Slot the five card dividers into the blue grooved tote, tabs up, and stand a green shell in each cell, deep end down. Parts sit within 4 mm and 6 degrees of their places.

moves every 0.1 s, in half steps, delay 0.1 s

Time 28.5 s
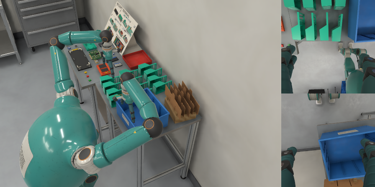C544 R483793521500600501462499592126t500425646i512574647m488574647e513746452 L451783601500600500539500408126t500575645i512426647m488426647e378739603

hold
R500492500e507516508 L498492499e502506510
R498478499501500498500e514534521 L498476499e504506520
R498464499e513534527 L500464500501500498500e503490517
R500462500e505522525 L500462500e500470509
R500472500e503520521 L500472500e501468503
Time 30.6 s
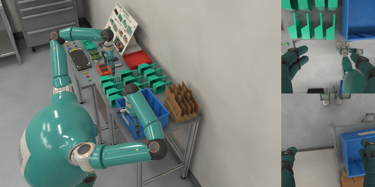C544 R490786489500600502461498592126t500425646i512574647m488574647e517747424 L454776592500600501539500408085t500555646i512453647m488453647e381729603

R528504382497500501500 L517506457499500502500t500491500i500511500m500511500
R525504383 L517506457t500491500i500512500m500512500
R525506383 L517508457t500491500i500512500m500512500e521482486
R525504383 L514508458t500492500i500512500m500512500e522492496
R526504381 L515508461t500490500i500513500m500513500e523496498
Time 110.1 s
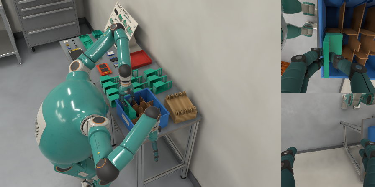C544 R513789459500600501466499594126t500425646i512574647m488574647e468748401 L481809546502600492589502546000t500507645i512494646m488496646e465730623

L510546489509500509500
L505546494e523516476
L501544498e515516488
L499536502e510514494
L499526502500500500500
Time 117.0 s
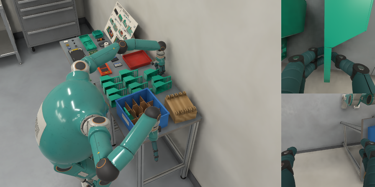C544 R513789459500600501466499594126t500425646i512574647m488574647e468748401 L537845665500600500448500585004t500511646i512490647m488489647e467772641

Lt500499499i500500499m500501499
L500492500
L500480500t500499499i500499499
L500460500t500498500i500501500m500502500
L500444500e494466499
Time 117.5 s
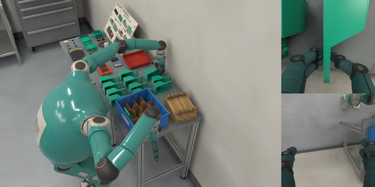C544 R513789459500600501466499594126t500425646i512574647m488574647e468748401 L537843665500600500448500585001t500510645i512492646m488490646e467771642

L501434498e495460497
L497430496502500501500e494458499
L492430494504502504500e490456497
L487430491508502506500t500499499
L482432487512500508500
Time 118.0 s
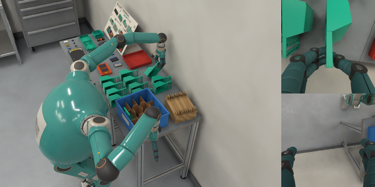C544 R513789459500600501466499594126t500425646i512574647m488574647e468748401 L536826664499600502448498585000t500509646i512492647m488492647e465760642

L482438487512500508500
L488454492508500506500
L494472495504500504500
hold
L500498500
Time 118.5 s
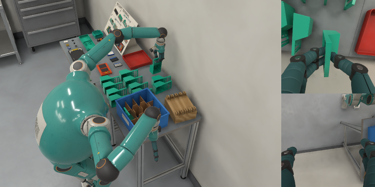C544 R513789459500600501466499594126t500425646i512574647m488574647e468748401 L533812662494599510448488585000t500509645i512492647m488492647e463751641

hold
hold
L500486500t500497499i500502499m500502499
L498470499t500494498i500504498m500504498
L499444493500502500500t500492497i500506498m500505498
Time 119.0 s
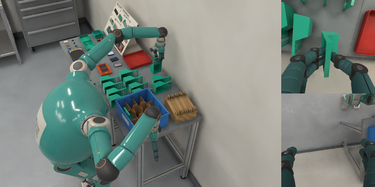C544 R513789459500600501466499594126t500425646i512574647m488574647e468748401 L533810662493599510448488585000t500509645i512493647m488492647e463751641

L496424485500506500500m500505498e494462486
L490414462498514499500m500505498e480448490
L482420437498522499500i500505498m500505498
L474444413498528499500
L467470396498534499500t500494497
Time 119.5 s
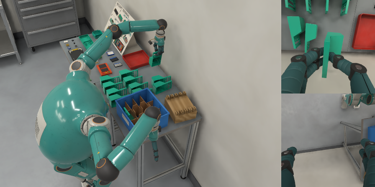C544 R513789459500600501466499594126t500425646i512574647m488574647e468748400 L530791654495599510457489590000t500506645i512494646m488493646e459740639

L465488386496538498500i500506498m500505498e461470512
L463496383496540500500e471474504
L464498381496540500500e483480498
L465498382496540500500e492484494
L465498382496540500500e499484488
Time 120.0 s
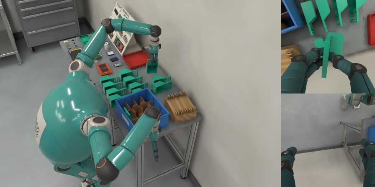C544 R513789459500600501466499594126t500425646i512574647m488574647e468748401 L521788624500600509490491599000t500506645i512495646m488494646e450733641

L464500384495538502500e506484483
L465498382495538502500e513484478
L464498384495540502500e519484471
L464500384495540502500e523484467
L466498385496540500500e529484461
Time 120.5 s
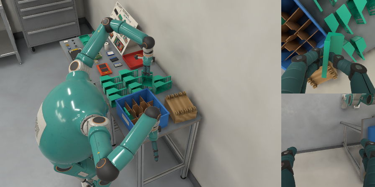C544 R513789459500600501466499594126t500425646i512574647m488574647e468748401 L511788591502600506527494596000t500506645i512495646m488494646e452728636

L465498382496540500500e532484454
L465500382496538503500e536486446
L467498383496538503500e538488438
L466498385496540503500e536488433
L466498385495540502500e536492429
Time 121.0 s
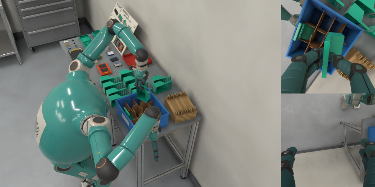C544 R513789459500600501466499594126t500425646i512574647m488574647e468748401 L502788559502600503560497580000t500506645i512495646m488494646e461724622

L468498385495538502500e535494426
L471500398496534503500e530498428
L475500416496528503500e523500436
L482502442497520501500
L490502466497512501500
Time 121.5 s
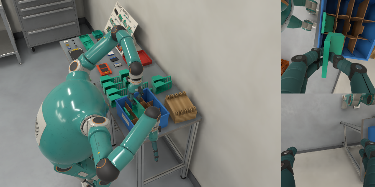C544 R513789459500600501466499594126t500425646i512574647m488574647e468748401 L493788531500600500583500556000t500506645i512495646m488494646e470722602

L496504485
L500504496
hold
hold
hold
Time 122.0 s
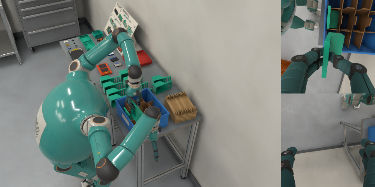C544 R513789459500600501466499594126t500425646i512574647m488574647e468748401 L492789526499600499586501551000t500506645i512495646m488494646e471723599

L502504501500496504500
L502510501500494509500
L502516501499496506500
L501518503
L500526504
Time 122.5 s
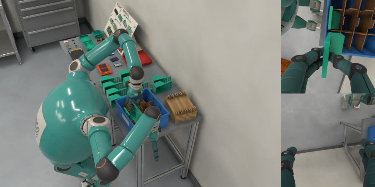C544 R513789459500600501466499594126t500425646i512574647m488574647e468748401 L492791526495600499584505554000t500506645i512495646m488494646e473725599

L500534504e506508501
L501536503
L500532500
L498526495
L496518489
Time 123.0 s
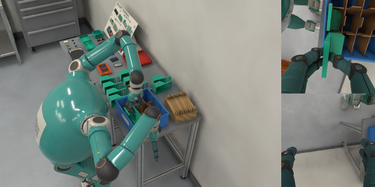C544 R513789459500600501466499594126t500425646i512574647m488574647e468748400 L492800527495600499584505553000t500506645i512495646m488494646e475727599

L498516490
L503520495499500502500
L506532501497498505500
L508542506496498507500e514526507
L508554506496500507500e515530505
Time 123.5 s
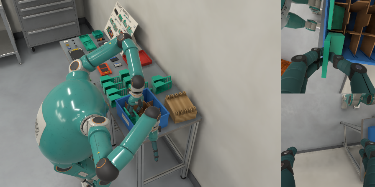C544 R513789459500600501466499594126t500425646i512574647m488574647e468748400 L493807525493600497584507554000t500506645i512495646m488494646e477731598

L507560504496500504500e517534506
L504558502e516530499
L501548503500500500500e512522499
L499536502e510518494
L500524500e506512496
